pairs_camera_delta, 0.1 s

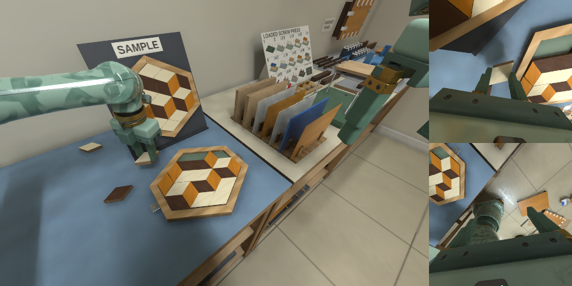R 239 -15 222, 0 73 68, 100 -5 5, 110. L -199 33 481, -2 74 68, 94 24 -24, 37. Base. Camera 420, 0 -73 -68

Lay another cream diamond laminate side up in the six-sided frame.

R: position x=+0 y=+0 z=+0 rotation rx=+0.0 ry=+0.0 rz=+0.0 | L: position x=+52 y=-8 z=+9 rotation rx=+0.1 ry=+1.3 rz=+0.9 grip=-37 | base forward=+0 left=+0 turn_left=+0.0
